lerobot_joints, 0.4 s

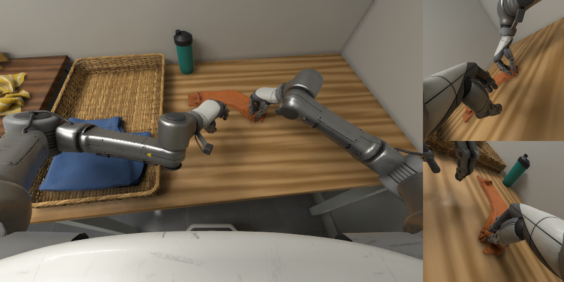R joints 29 46 -40 117 46 -66 15, 596 -179 799, 1 0 -100, 74 67 1, 0, tips 17 44 136, 25 59 136, 7 60 136, -12 51 131. L joints 50 41 -85 129 -7 -65 80, 514 -25 850, 31 -22 -93, -76 53 -38, 38, tips 14 -23 134, 25 -77 135, 7 -78 135, -11 -78 132. Torso joints 677. Base. Head 0 58. Camera 123 0 1361, 53 0 -85, 0 -100 0
{"right_j1.pos": 29.0, "right_j2.pos": 46.4, "right_j3.pos": -39.6, "right_j4.pos": 117.4, "right_j5.pos": 46.0, "right_j6.pos": -65.7, "right_j7.pos": 15.2, "right_grip.pos": 0, "right_thumb_x.pos": 17.3, "right_thumb_y.pos": 44.2, "right_thumb_z.pos": 135.8, "right_index_x.pos": 24.7, "right_index_y.pos": 59.4, "right_index_z.pos": 136.1, "right_middle_x.pos": 6.9, "right_middle_y.pos": 59.5, "right_middle_z.pos": 136.2, "right_ring_x.pos": -11.6, "right_ring_y.pos": 51.4, "right_ring_z.pos": 131.3, "left_j1.pos": 50.2, "left_j2.pos": 41.3, "left_j3.pos": -85.1, "left_j4.pos": 128.6, "left_j5.pos": -7.1, "left_j6.pos": -65.2, "left_j7.pos": 80.3, "left_grip.pos": 37, "left_thumb_x.pos": 14.1, "left_thumb_y.pos": -23.5, "left_thumb_z.pos": 133.8, "left_index_x.pos": 24.5, "left_index_y.pos": -77.5, "left_index_z.pos": 135.4, "left_middle_x.pos": 6.6, "left_middle_y.pos": -78.0, "left_middle_z.pos": 135.5, "left_ring_x.pos": -11.4, "left_ring_y.pos": -78.0, "left_ring_z.pos": 131.8, "t1.pos": 677.0, "forward.pos": 0.0, "left.pos": 0.0, "turn_left.pos": 0.0, "pan.pos": 0.1, "tilt.pos": 58.1}

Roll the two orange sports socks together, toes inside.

{"right_j1.pos": 34.4, "right_j2.pos": 46.1, "right_j3.pos": -41.0, "right_j4.pos": 116.3, "right_j5.pos": 50.0, "right_j6.pos": -72.8, "right_j7.pos": 16.9, "right_grip.pos": 0, "right_thumb_x.pos": 20.2, "right_thumb_y.pos": 66.8, "right_thumb_z.pos": 127.4, "right_index_x.pos": 22.5, "right_index_y.pos": 47.4, "right_index_z.pos": 131.3, "right_middle_x.pos": 6.6, "right_middle_y.pos": 52.1, "right_middle_z.pos": 132.5, "right_ring_x.pos": -11.6, "right_ring_y.pos": 50.8, "right_ring_z.pos": 131.8, "left_j1.pos": 50.2, "left_j2.pos": 41.3, "left_j3.pos": -85.1, "left_j4.pos": 128.7, "left_j5.pos": -7.1, "left_j6.pos": -65.2, "left_j7.pos": 80.3, "left_grip.pos": 37, "left_thumb_x.pos": 13.7, "left_thumb_y.pos": -23.1, "left_thumb_z.pos": 133.9, "left_index_x.pos": 24.9, "left_index_y.pos": -77.9, "left_index_z.pos": 135.1, "left_middle_x.pos": 6.3, "left_middle_y.pos": -77.3, "left_middle_z.pos": 135.0, "left_ring_x.pos": -11.4, "left_ring_y.pos": -77.6, "left_ring_z.pos": 131.6, "t1.pos": 676.9, "forward.pos": 0.0, "left.pos": 0.1, "turn_left.pos": 0.0, "pan.pos": 0.1, "tilt.pos": 58.0}
